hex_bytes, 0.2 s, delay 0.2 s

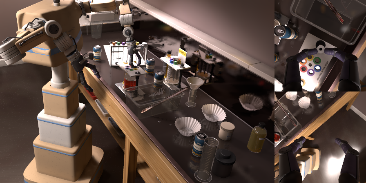R -155 689 1243, 57 82 2, -23 18 -96, 84, tips 0 -51 146, 0 50 146. L 57 846 1762, 30 94 -18, -52 0 -86, 16, tips 0 18 130, 0 -14 131. Base. Camera 1059, 3 50 86, 100 -7 0

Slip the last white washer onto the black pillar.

80080080080080080054A8008008008008008007F97FD854800800800FDD800800800800800800800800800
